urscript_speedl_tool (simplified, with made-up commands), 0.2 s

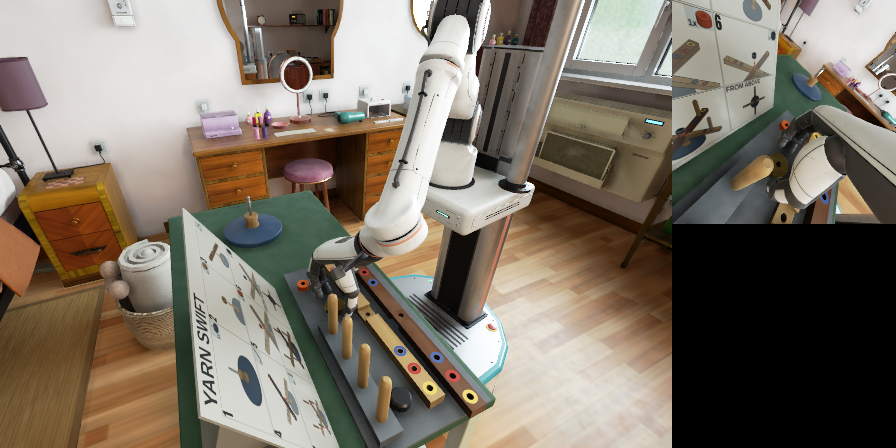R -6 542 550, 0 100 0, -64 0 77, 63, tips 22 24 177, 34 108 178, 9 109 178, -14 57 94, -30 56 85. Base. Camera 577, 0 53 85, 100 0 0

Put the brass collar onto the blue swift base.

speedl(in_tool([0.002, -0.002, 0.019, 0.00, 0.00, 0.00]), a=5)
rq_move(137)
set_thumb([0.000, 0.000, 0.000])
set_index([0.000, 0.000, 0.000])
set_middle([0.000, 0.000, 0.000])
set_ring([0.000, 0.000, 0.000])
set_little([0.000, 0.000, 0.000])
set_base([0.000, 0.000, 0.00])
